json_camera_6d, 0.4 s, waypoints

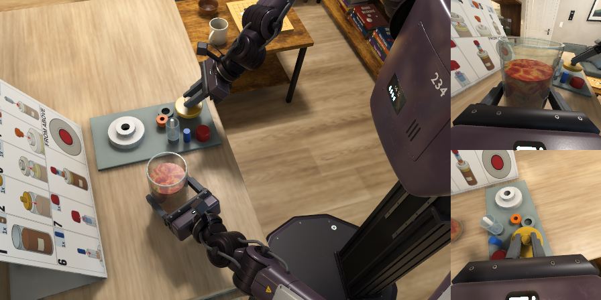R -94 -132 1059, -71 46 54, -11 -82 55, 20. L -129 89 928, -64 -53 56, 76 -51 40, 85. Base. Camera 884, 6 -56 -83
{"right": {"position": [-0.094, -0.132, 1.059], "rotation": [-0.699, -0.332, -0.634, -0.111, -0.825, 0.554], "gripper": 0.020}, "left": {"position": [-0.129, 0.089, 0.928], "rotation": [-0.071, -0.682, -0.728, 0.761, -0.509, 0.402], "gripper": 0.085}, "base": [0.000, 0.000, 0.000]}

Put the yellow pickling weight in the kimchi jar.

{"right": {"position": [-0.091, -0.143, 0.978], "rotation": [-0.683, -0.265, -0.681, -0.217, -0.816, 0.535], "gripper": 0.011}, "left": {"position": [-0.129, 0.088, 0.929], "rotation": [-0.073, -0.683, -0.727, 0.762, -0.509, 0.401], "gripper": 0.076}, "base": [0.000, 0.000, 0.000]}
